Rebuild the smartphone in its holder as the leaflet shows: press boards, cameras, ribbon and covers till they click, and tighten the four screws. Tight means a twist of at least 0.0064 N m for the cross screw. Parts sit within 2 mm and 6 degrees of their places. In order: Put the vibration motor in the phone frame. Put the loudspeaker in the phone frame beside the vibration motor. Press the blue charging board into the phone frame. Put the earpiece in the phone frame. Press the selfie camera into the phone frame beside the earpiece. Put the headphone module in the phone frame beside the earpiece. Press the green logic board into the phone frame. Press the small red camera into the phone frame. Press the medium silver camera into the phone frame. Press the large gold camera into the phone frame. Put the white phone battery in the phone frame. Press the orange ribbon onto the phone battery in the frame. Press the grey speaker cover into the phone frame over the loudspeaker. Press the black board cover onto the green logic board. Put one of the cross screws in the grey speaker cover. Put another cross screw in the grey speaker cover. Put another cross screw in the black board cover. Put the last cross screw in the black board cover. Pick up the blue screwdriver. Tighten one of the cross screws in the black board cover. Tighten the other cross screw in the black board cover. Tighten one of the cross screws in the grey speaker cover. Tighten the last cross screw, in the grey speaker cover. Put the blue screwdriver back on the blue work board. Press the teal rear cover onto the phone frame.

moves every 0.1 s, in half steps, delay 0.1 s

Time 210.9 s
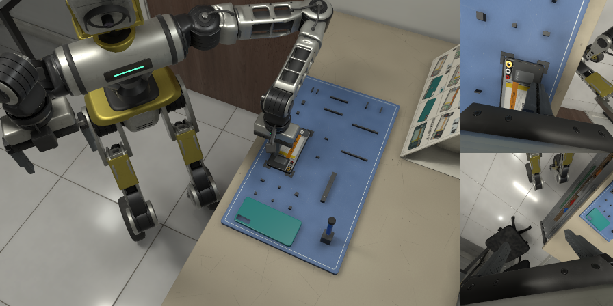C556 R413668365500600500592500540110e348631390 L521756423500600500411500545003e549692489

hold
hold
L500496500
L500490500
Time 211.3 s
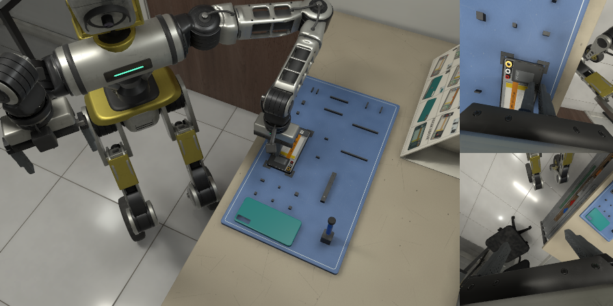C556 R413668365500600500592500540110e348631390 L521756423500600500411500545010e549692489

L500486500
L500484500
L508486491
L523494474
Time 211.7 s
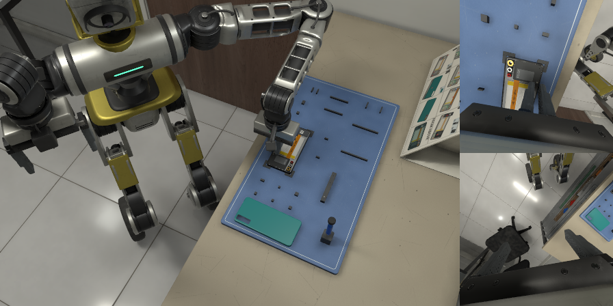C556 R413668365500600500592500540110e348631390 L521753423500600500411500545010e549691489

L539500456e506496471
L552500441e505500460
L562500430
L564502429
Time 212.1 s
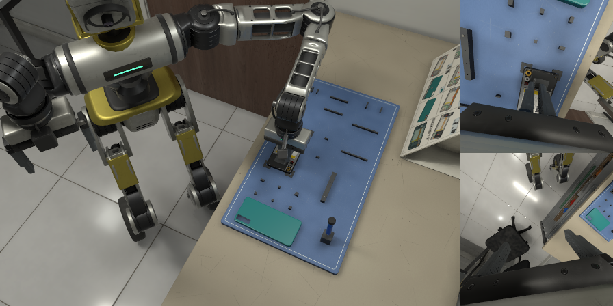C556 R413668365500600500592500540110e348630390 L529752414500600500411500545010e550691483

L564498429
L562498428
L557500435
L549500444
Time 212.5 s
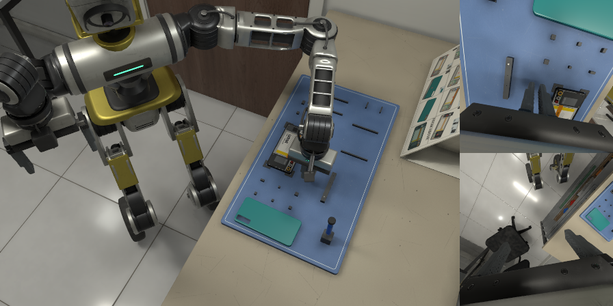C556 R413668365500600500592500540110e348631390 L543752398500600501411499545010e550694470

L538502458
L523504474
L513506486
L507504493
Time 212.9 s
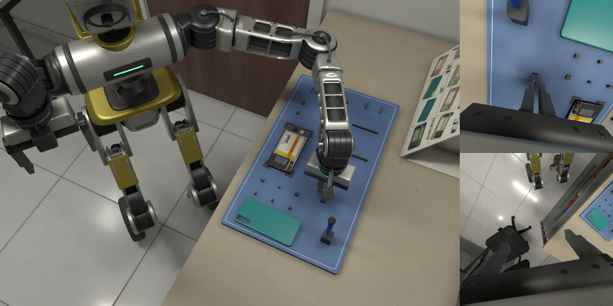C556 R413668365500600500592500540110e348631390 L552753389500600501411499545010e548695461

L503504496
hold
hold
hold
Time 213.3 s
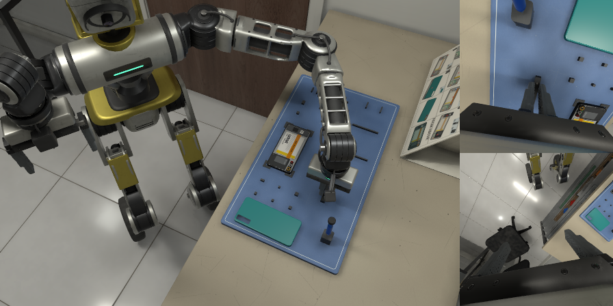C556 R413668365500600500592500540110e348631390 L553753388500600500411500545010e548695460

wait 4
L500506502
L502510502
L502510500
hold
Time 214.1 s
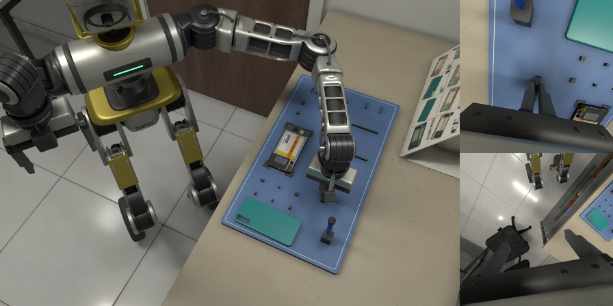C556 R413668365500600500592500540110e348631390 L553755388500600500411500545010e548696460

hold
L500500500500500500490
hold
hold
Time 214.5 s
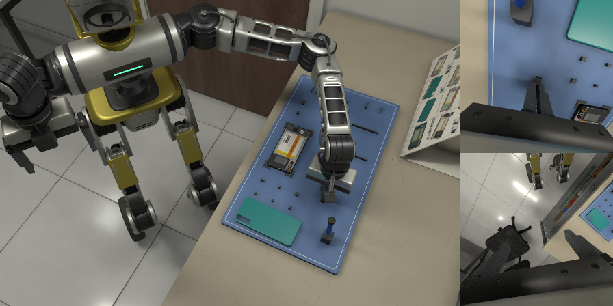C556 R413668365500600500592500540110e348631390 L553755388500600500411500545003e548696460

hold
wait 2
L500494500
L498486502
L483484513
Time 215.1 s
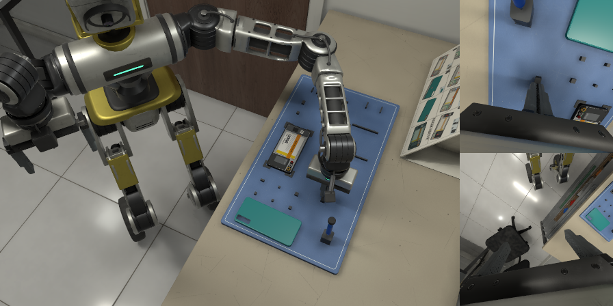C556 R413668365500600500592500540110e348631390 L553754388500600500411500545003e548696460

L466488528
L449494543
L437500553
L430502556e506490546
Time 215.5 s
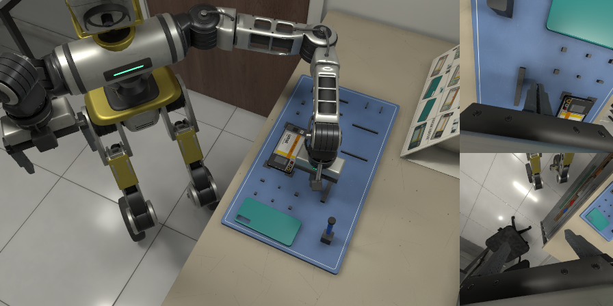C556 R413668365500600500592500540110e348631390 L544752395501600500411501545003e549695466

L430500558
L430500558
L432502556
L440500548
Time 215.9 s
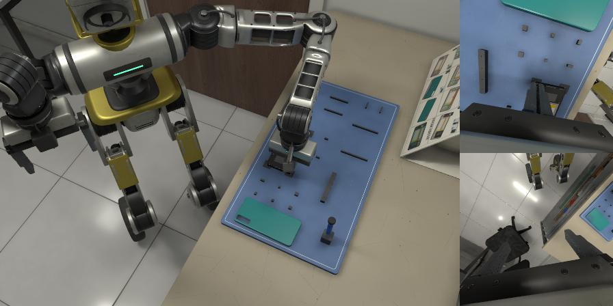C556 R413668365500600500592500540110e348630390 L529752408501600500411501545003e550693476

L452502538
L469508527
L481512517
L490510508
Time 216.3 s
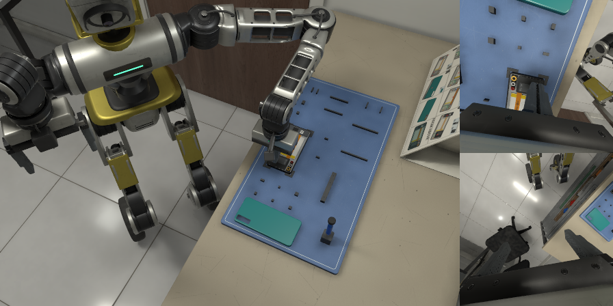C556 R413668365500600500592500540110e348630390 L519753416500600500411500545003e550693481

L495506503
hold
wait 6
L500502500
L500504500
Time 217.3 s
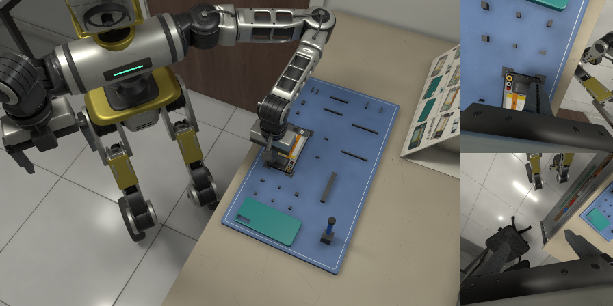C556 R413668365500600500592500540110e348630390 L518754417500600500411500545003e550693481

L500504500
L500504500
L500504500
L500504500
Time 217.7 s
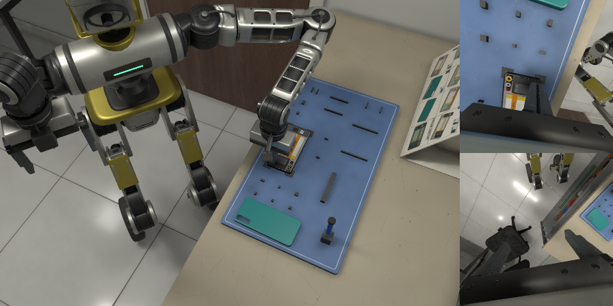C556 R413668365500600500592500540110e348630390 L518755417500600500411500545003e550693481

hold
L500502500
hold
hold
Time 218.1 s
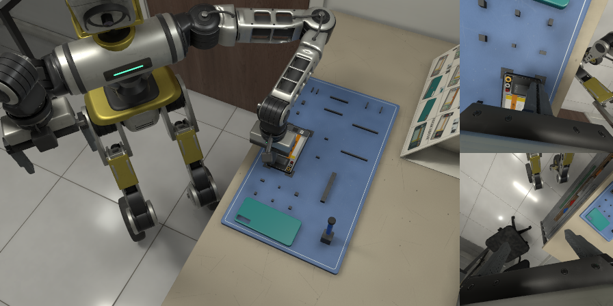C556 R413668365500600500592500540110e348630390 L518756417500600500411500545003e550694481

L500500500500500500510
L500500500500500500507
L500498500
L500494500
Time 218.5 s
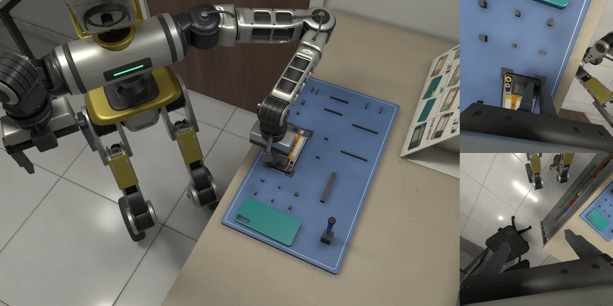C556 R413668365500600500592500540110e348630390 L518756417500600500411500545010e550694481

L500488500
L500484500
L500484498500502500522
L510482481500508500500
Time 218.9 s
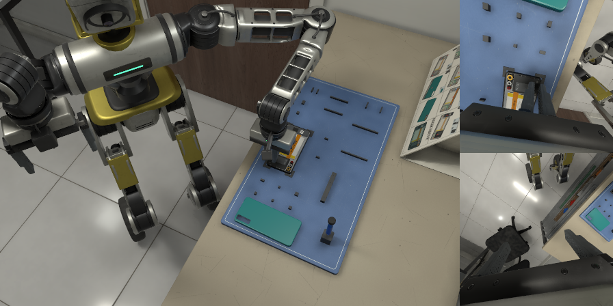C556 R413668365500600500592500540110e348630390 L518753416500600500411500546011e550693481

L522476461500514500500
L532466441500522500500
L538458428500530500500
L543456423500532500500e497486438
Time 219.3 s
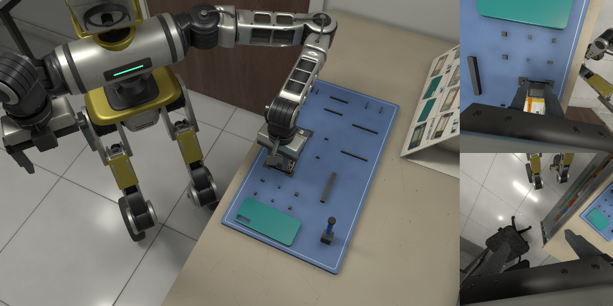C556 R413668365500600500592500540110e348630390 L524746406500600500418500557032e550693475

L543454421500530500500
L543454421500530500500
L543456421498532500500
L543456423498532498500
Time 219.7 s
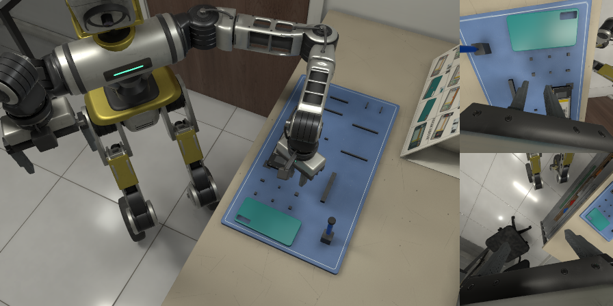C556 R413668365500600500592500540110e348631390 L534736389499600500434499575032e549690461

L543456423500532498500
L544464419500532500500
L544474419498530500500
L540486428498526498500
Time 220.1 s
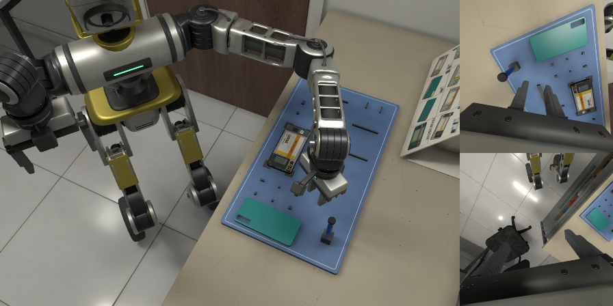C556 R413668365500600500592500540110e348631390 L543728371499600501455499589032e543686444

L534494439498522498500
L524500458498514498500
L515502474498508498500
L508502487
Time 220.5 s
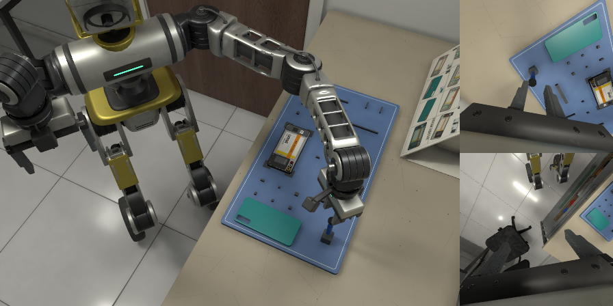C556 R413668365500600500592500540110e348631390 L549726360499600500468499595032e534683429

L503500494
hold
L500500498500502500500
hold
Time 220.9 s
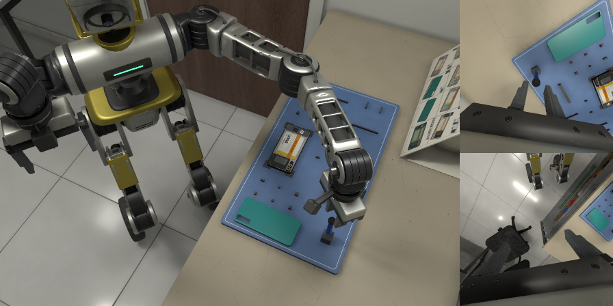C556 R413668365500600500592500540110e348631390 L550726358500600500469500595032e532682427

L500500500
hold
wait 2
L496510499501500494500
L493520497504500491500
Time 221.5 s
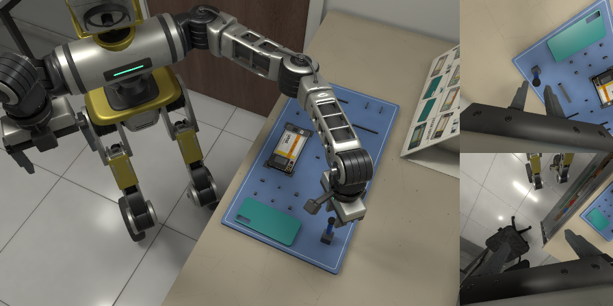C556 R413668365500600500592500540110e348631390 L550726358500600500469500595032e532682427

L496536497
L500550500500500498500
L504560501
L504564501
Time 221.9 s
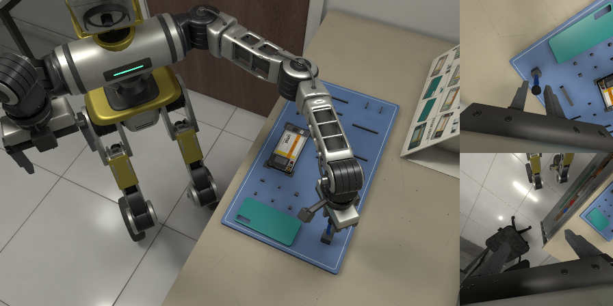C556 R413668365500600500592500540110e348631390 L549734358504600502469500595032e532686427

L502558500
L504548503
L502536502
L502524500
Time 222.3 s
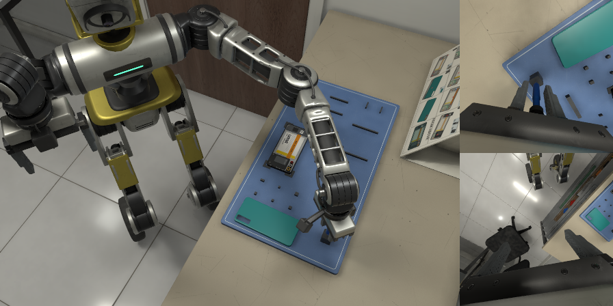C556 R413668365500600500592500540110e348631390 L550746358504600502469500595032e532691428

L500514498
L500508500
hold
hold
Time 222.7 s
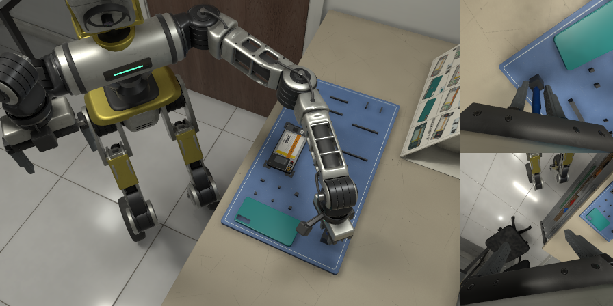C556 R413668365500600500592500540110e348631390 L550750358504600501469500595032e532693428

L502504500500498500497
hold
L500504500500500500497
hold
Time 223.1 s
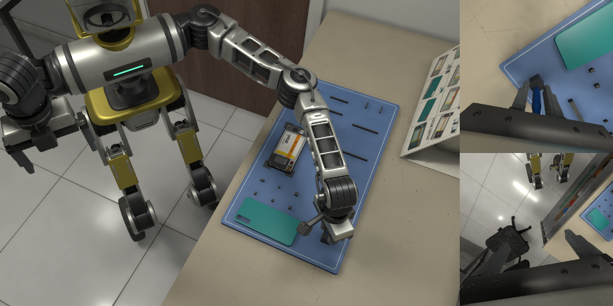C556 R413668365500600500592500540110e348631390 L550750358504600501469500595026e532693428

L502504502502500500497
hold
L500504500500500500497
hold
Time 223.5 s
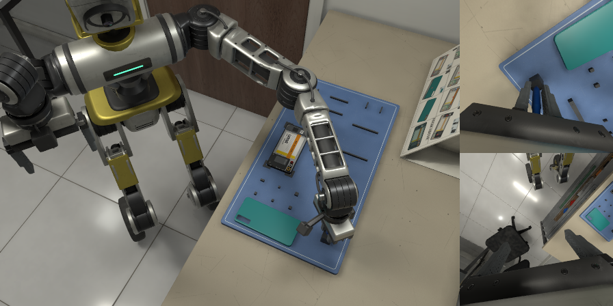C556 R413668365500600500592500540110e348631390 L550750358504600502469500595020e532693428

L500504500500500498497
hold
L502504502500500500497
hold
